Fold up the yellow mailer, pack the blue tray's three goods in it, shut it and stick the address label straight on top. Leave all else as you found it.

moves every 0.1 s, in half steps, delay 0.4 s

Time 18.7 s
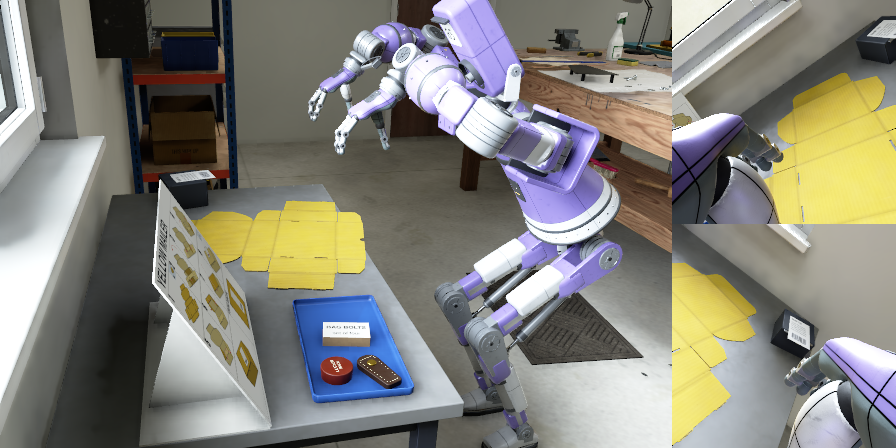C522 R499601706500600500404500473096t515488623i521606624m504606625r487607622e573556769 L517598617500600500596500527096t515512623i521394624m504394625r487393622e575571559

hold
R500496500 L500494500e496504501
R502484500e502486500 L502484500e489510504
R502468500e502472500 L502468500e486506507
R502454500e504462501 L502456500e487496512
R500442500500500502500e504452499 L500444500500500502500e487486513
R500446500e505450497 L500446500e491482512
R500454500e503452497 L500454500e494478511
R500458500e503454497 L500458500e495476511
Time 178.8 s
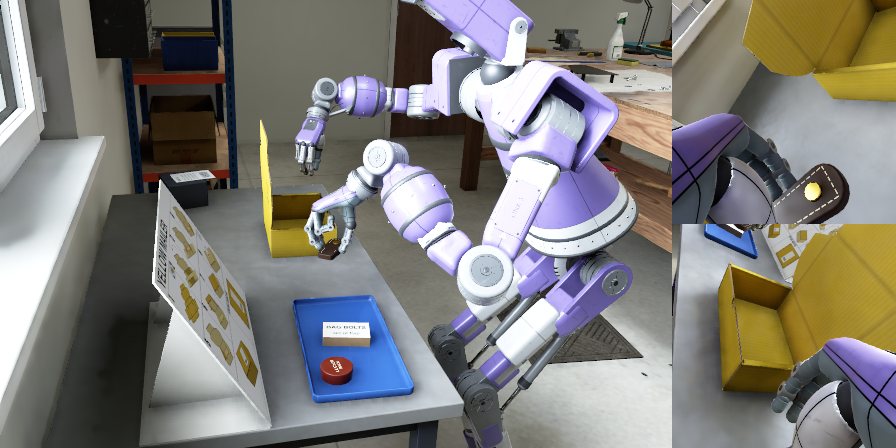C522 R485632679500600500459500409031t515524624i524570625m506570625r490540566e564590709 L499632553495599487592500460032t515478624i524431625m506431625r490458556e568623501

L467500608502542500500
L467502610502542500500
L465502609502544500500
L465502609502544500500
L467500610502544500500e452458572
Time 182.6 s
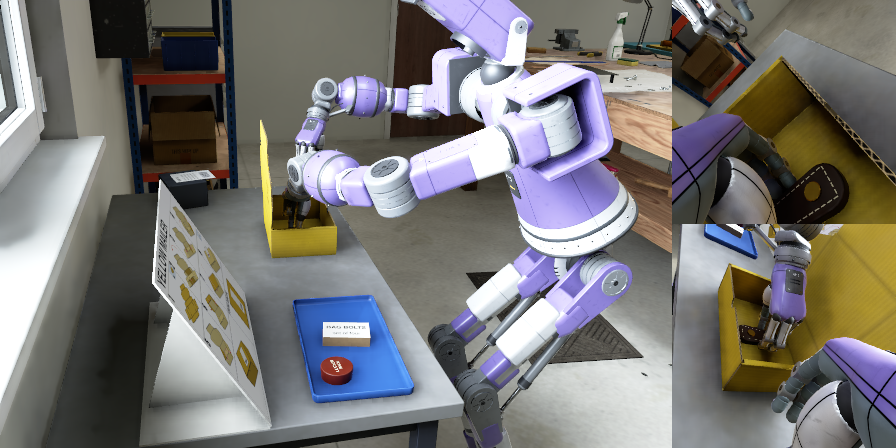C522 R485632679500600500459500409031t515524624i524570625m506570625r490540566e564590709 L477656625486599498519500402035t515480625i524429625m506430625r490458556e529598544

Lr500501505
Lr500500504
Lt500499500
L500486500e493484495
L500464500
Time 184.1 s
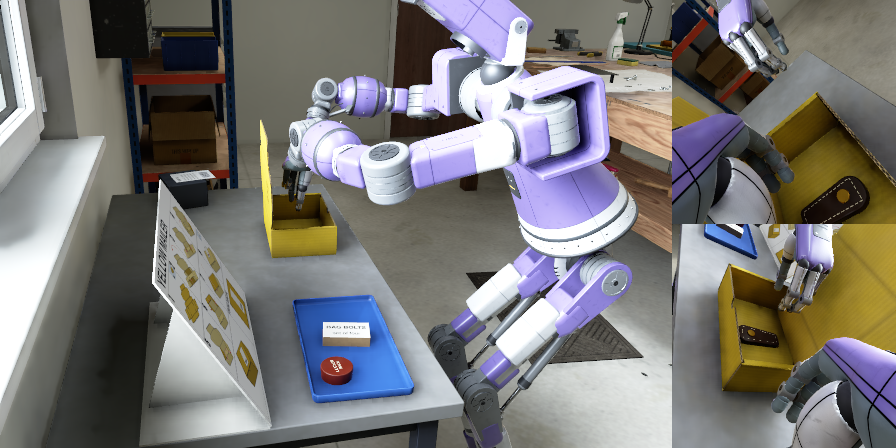C522 R485632679500600500459500409031t515524624i524570625m506570625r490540566e564590709 L478634616488599498522501403044t515483625i524423625m506423625r490460566e526587531

L517500391503484493500
L518502394503486493500e554494419
L519500392503486493500e557490423
L519500392504486491500e560490430
L519500388504486491500e566492433
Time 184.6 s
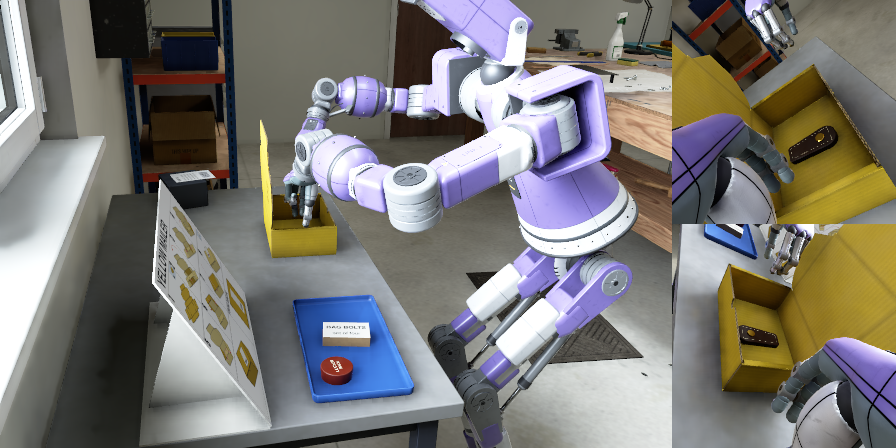C522 R485632679500600500459499409031t515524624i524570625m506570625r490540566e564590709 L483633591494600500534502406044t515483625i524423625m506423625r490460566e536590505

L519500390505486493500e567490439
L519502392503486493500
L518502394503486493500
L519500392503486493500
L519500392503486493500
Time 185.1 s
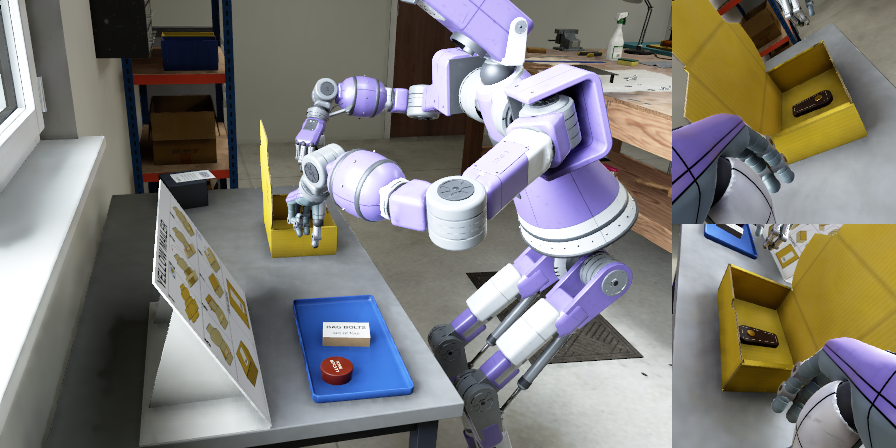C522 R485633679500600500459500409031t515524624i524570625m506570625r490540566e564590709 L488633560501600504547503412044t515483625i524423625m506423625r490460566e552588486

L517500389503486493500
L517502391503486493500e550480475
L519500390503486493500
L519502390504486491500
L519502392503486493500
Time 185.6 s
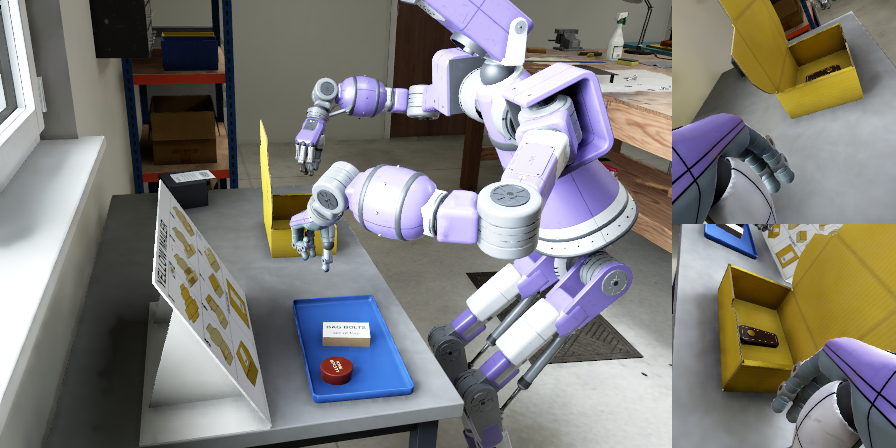C522 R485632679500600500459500409031t515524624i524570625m506570625r490540566e564590709 L494633532506599508558504419044t515483625i524423625m506423625r490460566e568585474

L519500392503484493500
L519500392503484493500
L519500392503486493500
L517500401503488493500
L514500425503490494500e500492498
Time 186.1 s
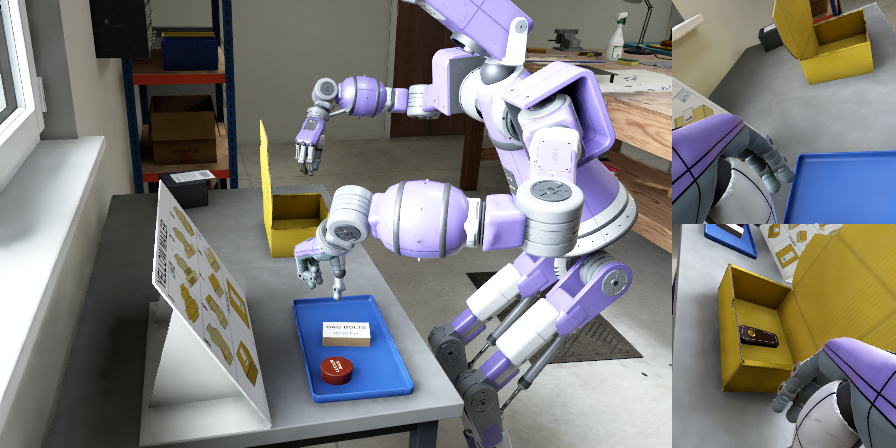C522 R485632679500600500459500409031t515524624i524570625m506570625r490540566e564590709 L498633507511599513567502426044t515483625i524423625m506423625r490460566e580582469

L509502455501494496500e498490498
L504500478e498496500
hold
hold
hold
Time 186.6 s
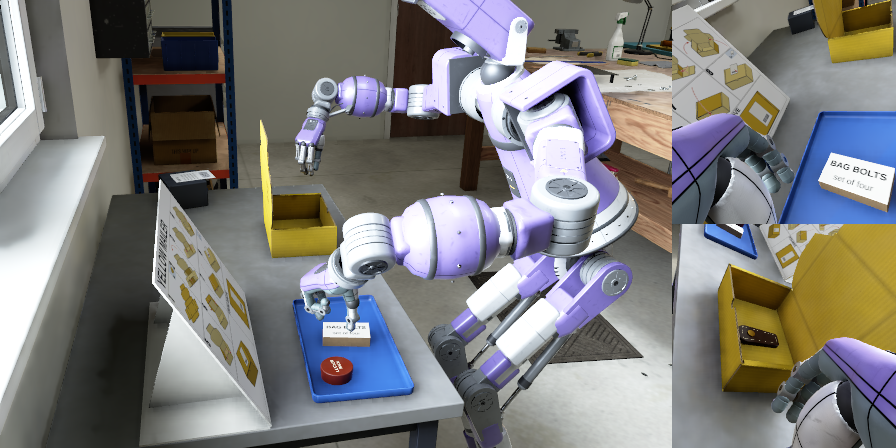C522 R485632679500600500459500409031t515524624i524570625m506570625r490540566e564590709 L503633479515597519577501436044t515483625i524423625m506423625r490460566e584580468

hold
L500514500t500503500i500498500m500497500
L500530500t500508500i500492500m500492500
L500548502t500513500i500487500m500487500
L499558504
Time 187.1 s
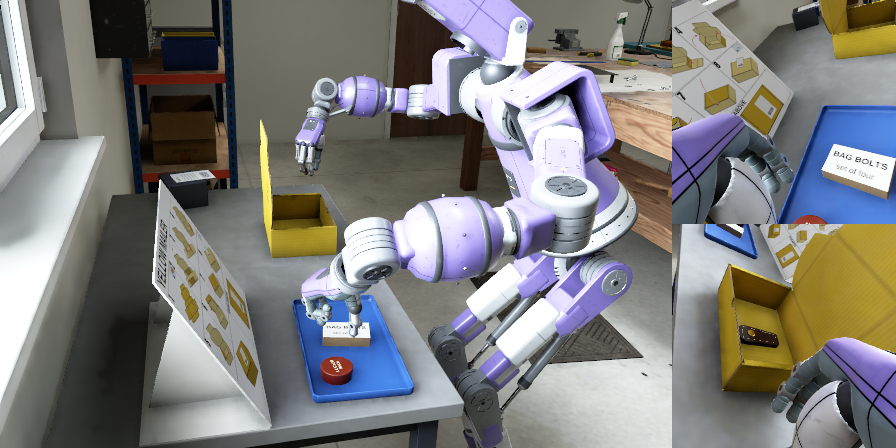C522 R485632679500600500459500409031t515524624i524570625m506570625r490540566e564590709 L504633476515597519577500436044t515483625i524423625m506423625r490460566e583580468

L499558504
L500552500
L500540500
L502532500
L500524502
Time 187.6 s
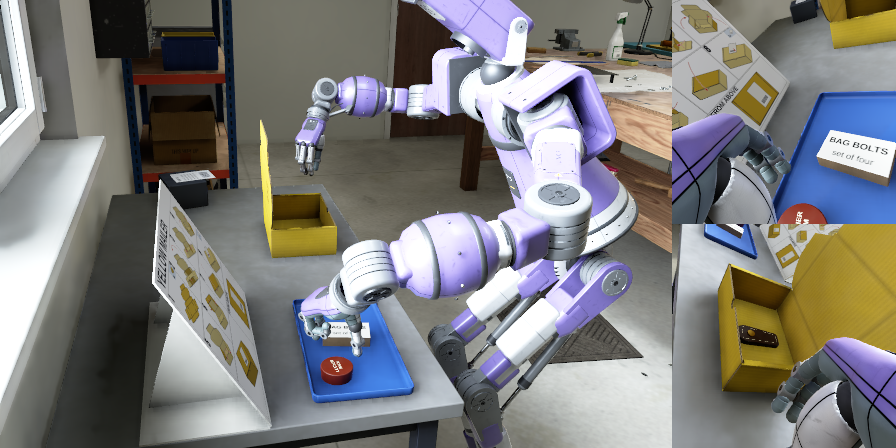C522 R485632679500600500459500409031t515524624i524570625m506570625r490540566e564590709 L504642477516597519577500436067t515494625i524412626m506412626r490460566e582583469

L500524500
L500520500
L500514500
L500508500
hold
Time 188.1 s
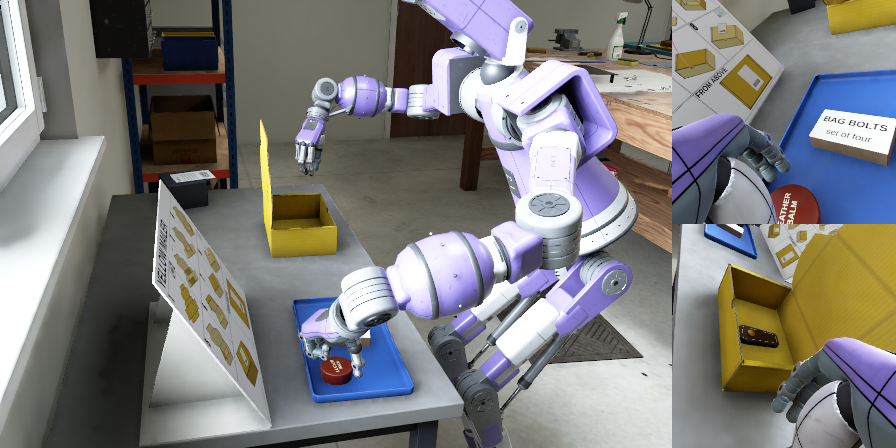C522 R485632679500600500459500409031t515524624i524570625m506570625r490540566e564590709 L504652477516597519577500436071t515496625i524410625m506410625r490460566e581587470

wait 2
Lt500496500i500505500m500505500
hold
Lt500496500i500505500m500505500
Lt500496500i500505500m500505500
Lt500496500i500505500m500505500
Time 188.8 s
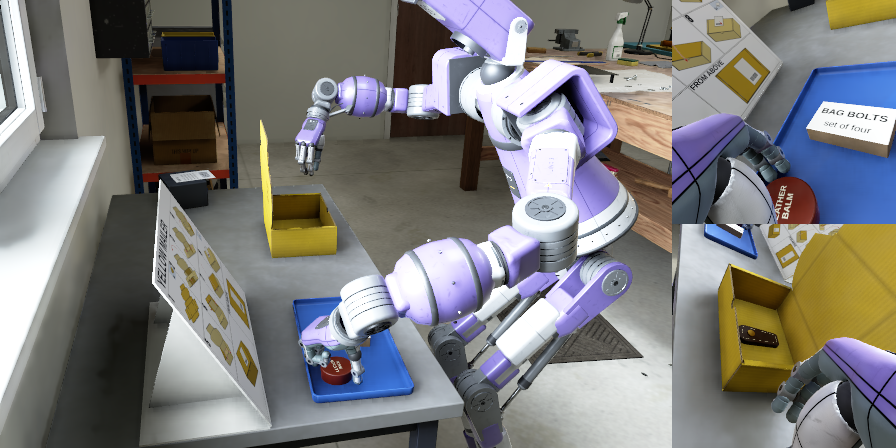C522 R485632679500600500459500409031t515524624i524570625m506570625r490540566e564590709 L504655477515597519577500437071t515496625i524410625m506410625r490460566e580589471

Lt500496500i500505500m500505500
Lt500496500i500505500m500505500
Lt500496500i500505500m500505500
Lt500501500i500505500m500501500
Lt500500499i500501500m500501500
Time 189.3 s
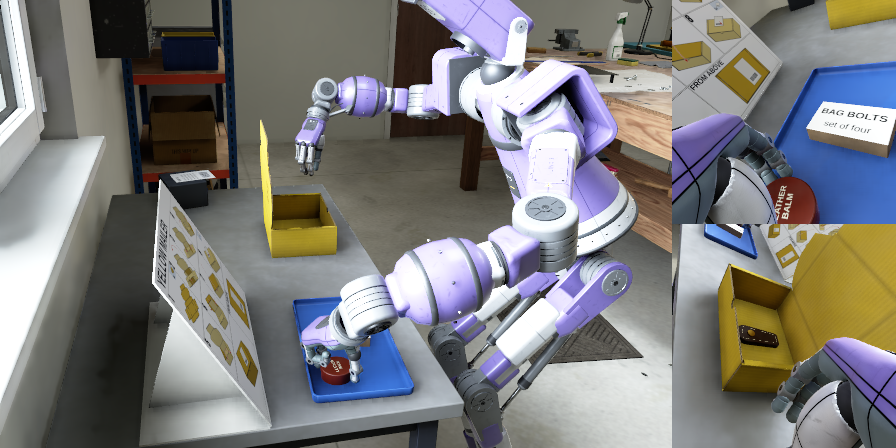C522 R485632679500600500459500409031t515524624i524570625m506570625r490540566e564590709 L504655477515597519577500436056t515490625i524419625m506419626r490460566e580589471

Lt500494500i500502500m500503499
Lt501486499i499504499m500506498r500500497
Lt501483499i499506499m500507498
Lt501485498m500507498
Lt501485498i499508499m500509498r500500497
hold
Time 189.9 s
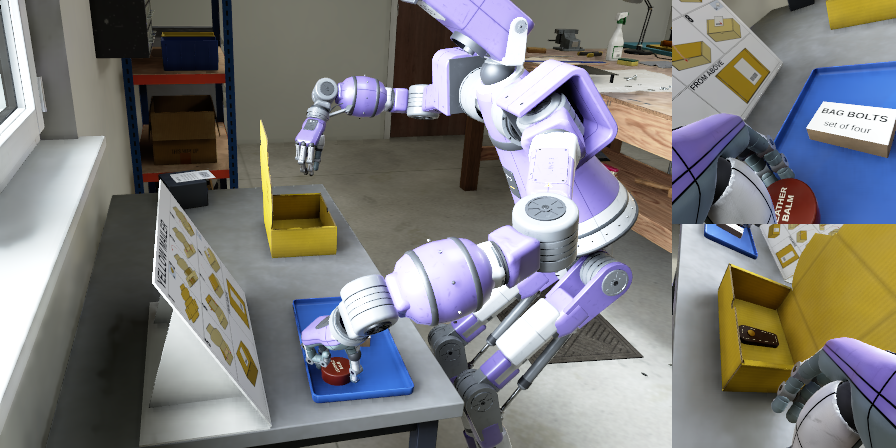C522 R485632679500600500459500409031t515524624i524570625m506570625r490540566e564590709 L504655477515597519577500437051t515489624i524423626m506422626r490460566e580589471

Lr500500497
hold
Lr500499497
L500494500
L500482500
